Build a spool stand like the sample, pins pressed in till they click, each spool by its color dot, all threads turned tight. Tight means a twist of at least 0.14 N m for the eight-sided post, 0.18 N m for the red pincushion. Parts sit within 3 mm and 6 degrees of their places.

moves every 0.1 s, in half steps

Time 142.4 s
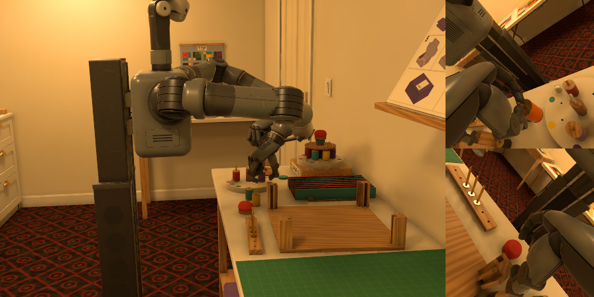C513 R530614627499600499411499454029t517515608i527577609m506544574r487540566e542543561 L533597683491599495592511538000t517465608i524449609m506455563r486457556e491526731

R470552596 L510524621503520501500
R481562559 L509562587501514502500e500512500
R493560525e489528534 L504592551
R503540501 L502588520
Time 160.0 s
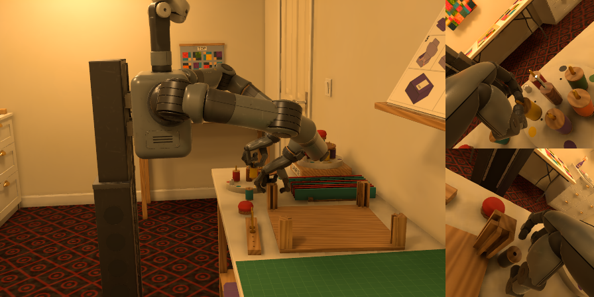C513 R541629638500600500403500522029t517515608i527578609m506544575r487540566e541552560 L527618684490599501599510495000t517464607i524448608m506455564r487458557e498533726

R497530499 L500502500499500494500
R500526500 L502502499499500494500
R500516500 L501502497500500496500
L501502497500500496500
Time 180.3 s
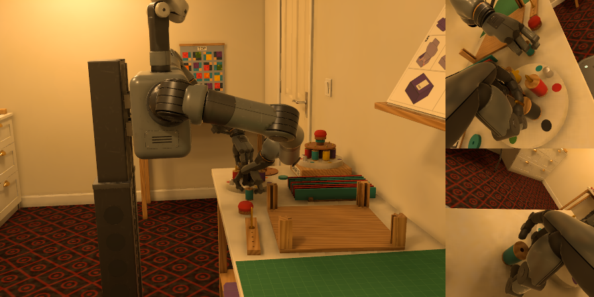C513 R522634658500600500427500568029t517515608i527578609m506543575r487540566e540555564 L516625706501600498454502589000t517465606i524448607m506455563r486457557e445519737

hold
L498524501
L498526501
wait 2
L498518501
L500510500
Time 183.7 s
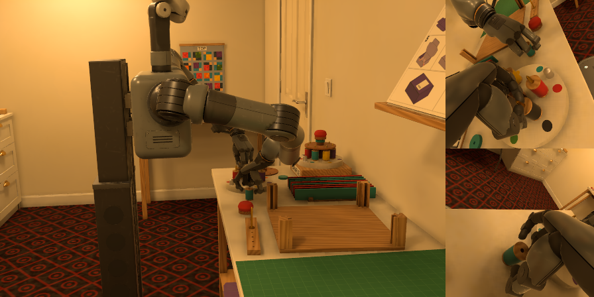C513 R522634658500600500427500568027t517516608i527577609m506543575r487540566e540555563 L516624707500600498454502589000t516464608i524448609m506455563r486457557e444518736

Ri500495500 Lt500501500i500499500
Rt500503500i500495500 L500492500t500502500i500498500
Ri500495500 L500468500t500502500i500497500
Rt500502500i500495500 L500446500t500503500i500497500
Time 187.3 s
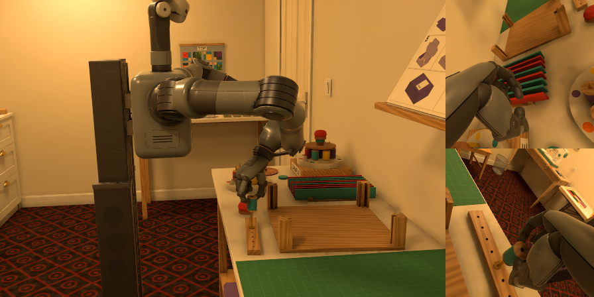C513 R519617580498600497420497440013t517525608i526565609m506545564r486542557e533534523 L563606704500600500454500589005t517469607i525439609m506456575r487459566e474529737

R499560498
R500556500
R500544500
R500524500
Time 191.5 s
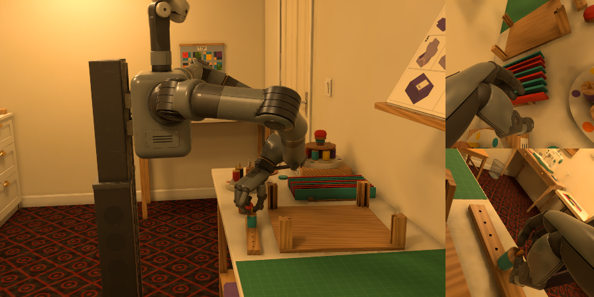C513 R519625579492599494421490440008t517528608i525562609m506544574r487540566e534539526 L563606704500600500454500589044t517483623i526423624m506423624r487460566e474529737

Rt500504500i499495500
Ri499495500
Rt500503500i499495500
Rt500503500i499495500
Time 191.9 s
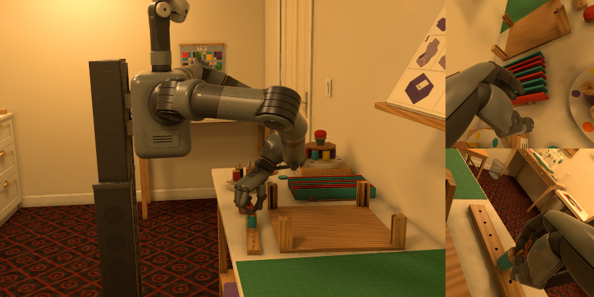C513 R519625579492599494421490440001t517532608i525555609m506544575r487540566e534539526 L563606704500600500454500589044t517483623i526423624m506423624r487460566e474529737

Rt500504500i499495500
Rt500505500
Rt500501499i500499499
Rt501503498i500497498m500500499r500500499
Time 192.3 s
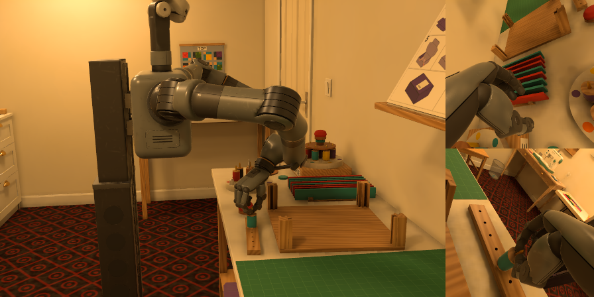C513 R519625579492599494421490440000t517534608i524552610m506544575r487540566e534539526 L563606704500600500454500589044t517483623i526423624m506423624r487460566e474529737

Rt501505497i499495496m500500497r500500497
hold
Rt501506498i499494497m500500497r500500497
Rm500500497r500500497
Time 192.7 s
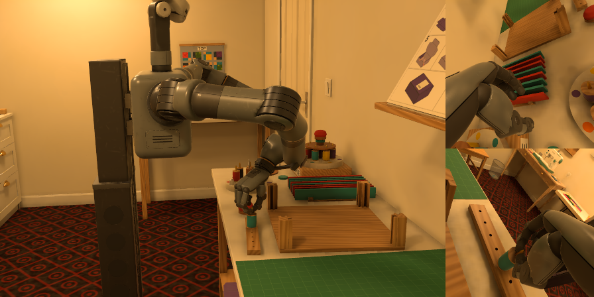C513 R519625579492599494421490440000t516535607i524551608m506544572r487540563e534539526 L563606704500600500454500589044t517483623i526423624m506423624r487460566e474529737

R500500500m500500497
R500502500m500500497r500500497
hold
Rt502506497m500500497r500501497
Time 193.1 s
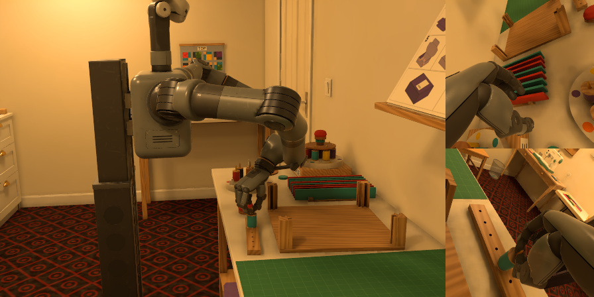C513 R519625579492599494421490440000t516535608i524551609m506544568r487540559e534540526 L563606704500600500454500589044t517483623i526423624m506423624r487460566e474529737

R500502500
R500492500m500500497
R500476500r500501499
R501458506500498500500e501474502 Le500502500
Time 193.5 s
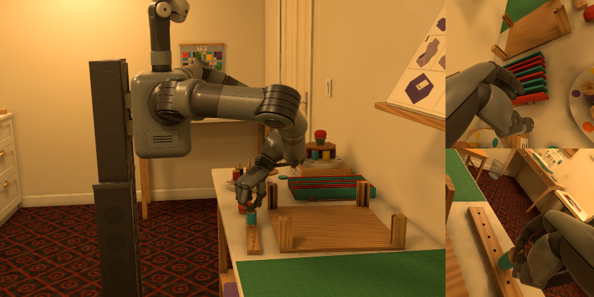C513 R519622579492599494421490440000t516535607i524551609m506544564r487542557e534538525 L563606704500600500454500589044t517483623i526423624m506423624r487460566e474529737

R506448518500494500500 Le503494498
R508452534500480500500
R513468550501456502500
R516478564498438501500
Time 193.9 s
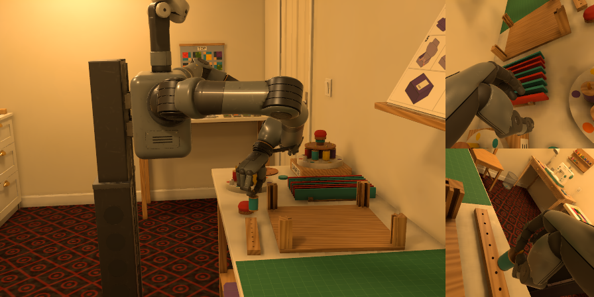C513 R521613587493599492437490423000t516535607i524551609m506544564r487542557e537534532 L563606704500600500454500589044t517483623i526423624m506423624r487460566e474528737

R521480576500432500500e531476618 L499500503
R519478581500432500500e520444627
R518478580500432500500e506434626 L500500500
R519478577502432499500e492436613
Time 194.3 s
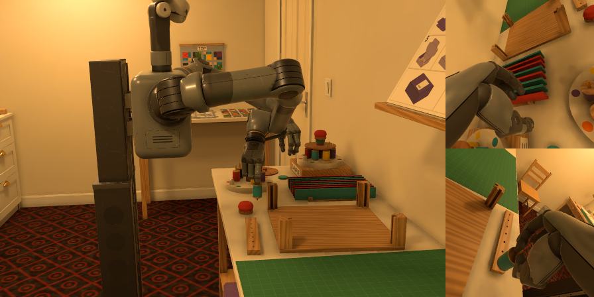C513 R525609604497599489483489402000t516535607i524551609m506544564r487542557e542525558 L563606705500600500454500589044t517483623i526423624m506423624r487460566e474528737

R522476578502432499500e482442601
R522476578502432499500e472444592
R520478579500434500500e472456576
R520478579500434500500e473466562
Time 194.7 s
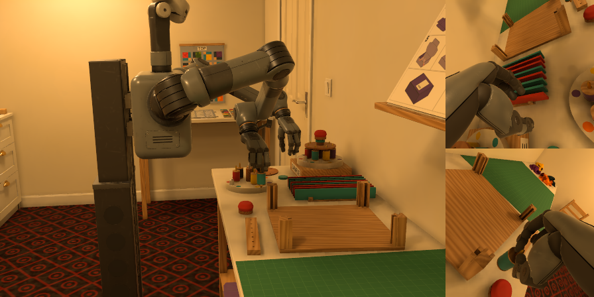C513 R530604621503599489532489406000t516535607i524551609m506544564r487542557e537514578 L563606705500600500454500589044t517483623i526423624m506423624r487460566e474528737

R520478579503432501500
R519478577503432501500 L499500498
R520476579502432499500
R522476578502432499500
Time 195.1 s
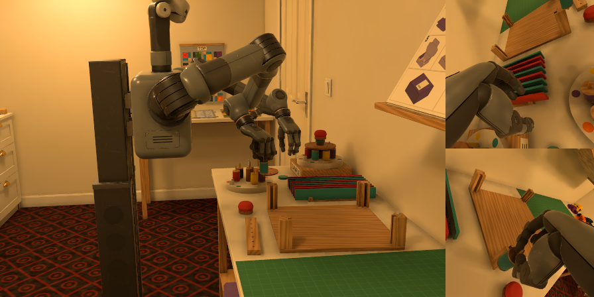C513 R534599638507599492574489433000t516535607i524551609m506544564r487542557e532508587 L563606704500600500454500589044t517483623i526423624m506423624r487460566e474528737

R522476578500432500500
R519480572502436499500
R517486562502440499500
R512502544503454501500
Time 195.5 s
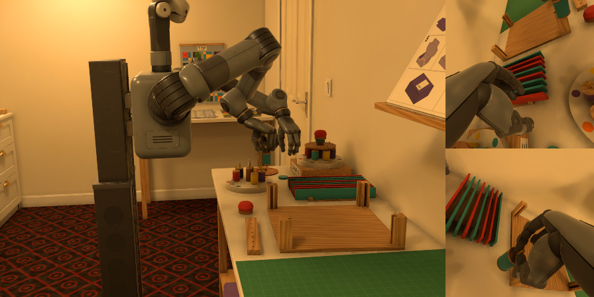C513 R538596653510599495596489473000t516535607i524551609m506544564r487542557e529504590 L563606704500600500454500589044t517483623i526423624m506423624r487460566e474528737

R508524526503478501500
R503530510e510528506
R502518503
hold
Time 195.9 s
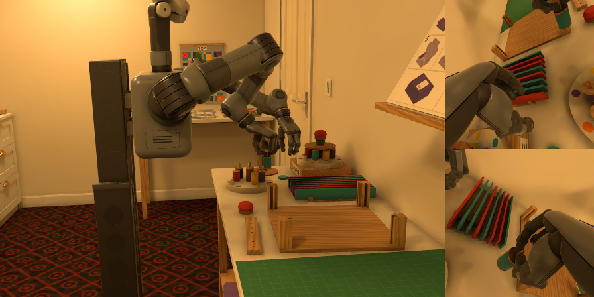C513 R539600656510599496597489478000t516535607i524551609m506544564r487542557e530508591 L563606705500600500454500589044t517483623i526423624m506423624r487460566e474528737

hold
hold
hold
hold
B500500502
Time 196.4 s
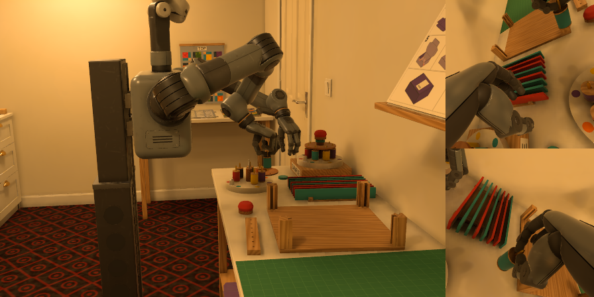C513 R539600656510599497597489478000t516535607i524551609m506544564r487542557e530508591 L563606704500600500454500589044t517483623i526423624m506423624r487460566e474528737

Rt503506498i499494496m500501499r500501499 B500500510
B500500526
R497498502 B500500544
L496500505 B500500558
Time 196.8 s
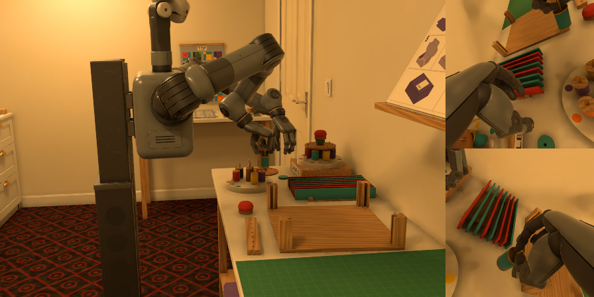C513 R536600661510599498598490484000t517535608i524551609m506545563r486543556e531508596 L557606712500600500449500586044t517483623i526423624m506423624r487460566e466528739

L495500507 B500500566
R498500501500498500500 B500500569
B500500565
B500500555
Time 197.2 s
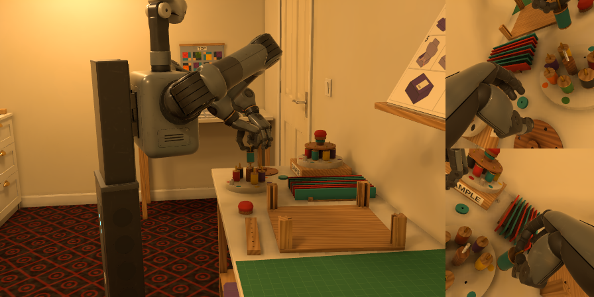C513 R523600680510599500599490505000t517535608i524551609m506545563r486543556e532508614 L533606734500600500433500574044t517483623i526423624m506423624r487460566e439528741

B500500541
L502500496 B500500525
hold
R502500496 L504500495
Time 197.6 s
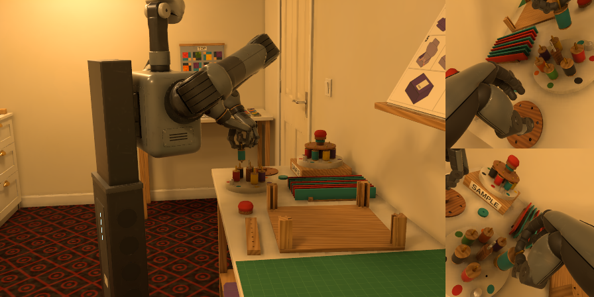C513 R517600687511599500599489513000t517535608i524551609m506545563r486543556e531508622 L522606741501600500426501568044t517483623i526423624m506423624r487460566e428528741

hold
hold
hold
hold
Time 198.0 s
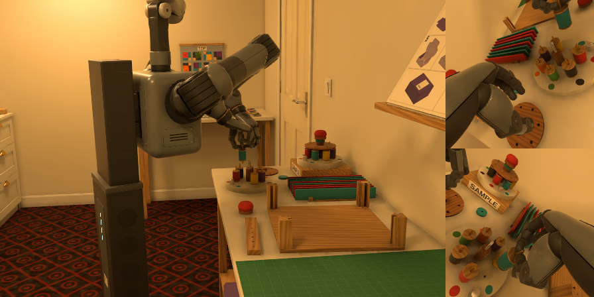C513 R517600686510599501599490513000t517535608i524551609m506545563r486543556e532508622 L524606740500600500427500568044t517483623i526423624m506423624r487460566e429528741

R500498500
hold
hold
R500500500
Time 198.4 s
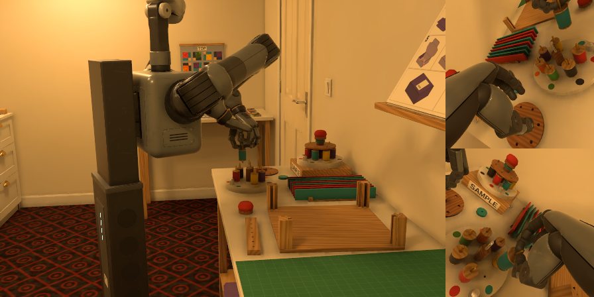C513 R518600686510599501599490513000t517535608i524551609m506545563r486543556e532508622 L524606740500600500427500568044t517483623i526423624m506423624r487460566e429528741

R498506501 L504506502
R497520499 L516520507
R497540499 L531540514
R498564501 L547560521
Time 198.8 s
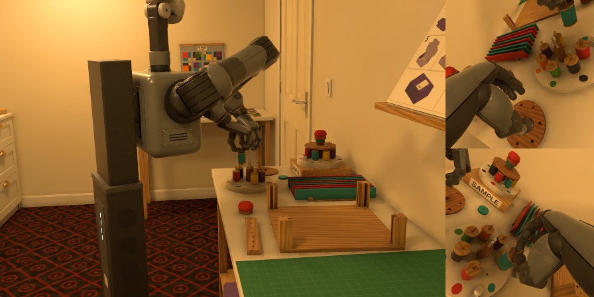C513 R517604686510599501599490513000t517535608i524551609m506545563r486543556e531510623 L527610742500600500427500568044t517483623i526423624m506423624r487460566e433531742

R498572504500502500500 L554570526
R497560502 L557574527
R499538498 L551566524
R501516497 L538550517
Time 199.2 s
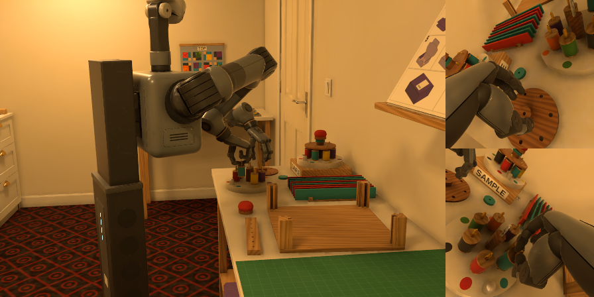C513 R517617687510599500599490512000t517535608i524551609m506545563r486543556e530518628 L538625747500600499427500568044t517483623i526423624m506423624r487460566e448543741

L525530511
L512514505
hold
hold
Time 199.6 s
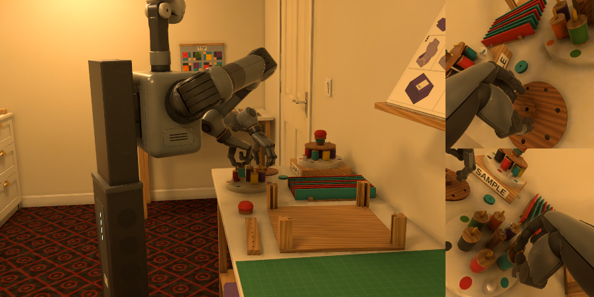C513 R517617686510599501599490512000t517535608i524551609m506545563r486543556e530518628 L542630749500600500427500568044t517483623i526423624m506423624r487460566e452547739

hold
hold
L501498497
hold
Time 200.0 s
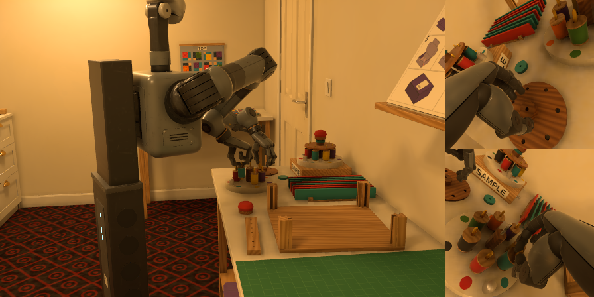C513 R517617686510599501599490512000t517535608i524551609m506545563r486543556e530518628 L542630749500600500427500568044t517483623i526423624m506423624r487460566e452547739

hold
hold
R502504496498500501500 L500520500
R506508494497500502500 L500536500
R507514496 L500530500
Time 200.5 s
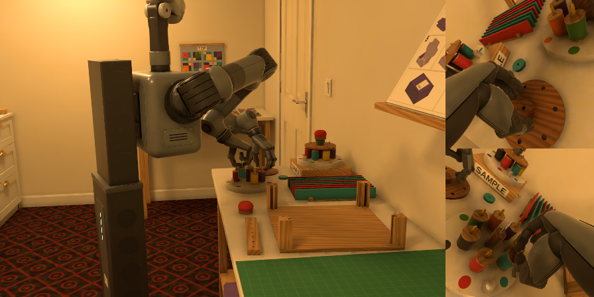C513 R517618686510600499599490512000t517535608i524551609m506545563r486543556e530519627 L541633749500600500427500568044t517483623i526423624m506423624r487460566e453549739

R503518498499500503500
R499520498
R499518498
R500512500
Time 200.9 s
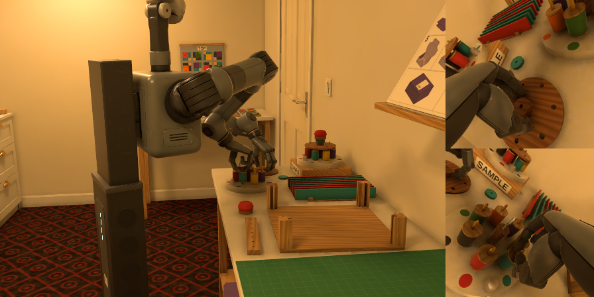C513 R518622685509600499599492512000t517535608i524551609m506545563r486543556e530521628 L542635749500600500427500568044t517483623i526423624m506423624r487460566e454550739

hold
hold
hold
hold
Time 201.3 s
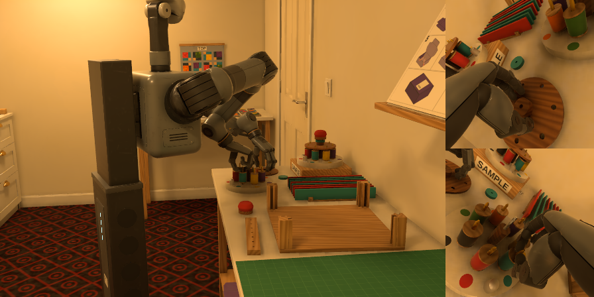C513 R518622686509600499599492512000t517535608i524551609m506545563r486543556e530521628 L542635749500600500427500568044t517483623i526423624m506423624r487460566e454550739

R499508498
R499512498
hold
hold
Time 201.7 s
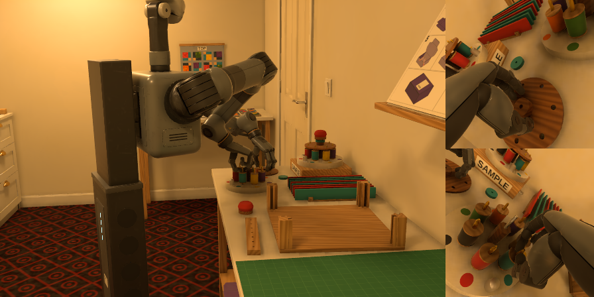C513 R517623686509600499599492512000t517535607i524551609m506545563r486543556e530522628 L541635749500600500427500568044t517483623i526423624m506423624r487460566e454550739

hold
R501512497
R501518497
R501522497
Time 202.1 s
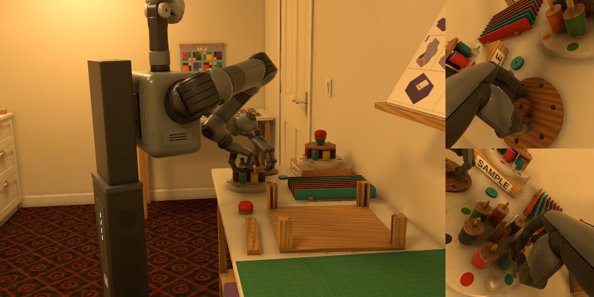C513 R517623685508600499599492512000t517535606i524551609m506545563r486543556e530522628 L541634749500600500427500568044t517483623i526423624m506423624r487460566e454550739

R502524499
R503524501
R503526498
R503526498
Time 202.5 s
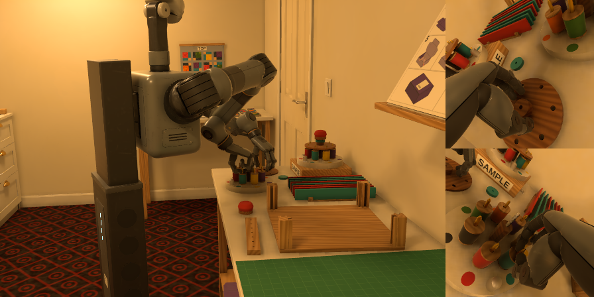C513 R517624685508600500599492512000t517535606i524551608m506545563r486543556e530523628 L541634749501600500427500568044t517483623i526423624m506423624r487460566e454550739

hold
hold
R503528498
R504532500
hold
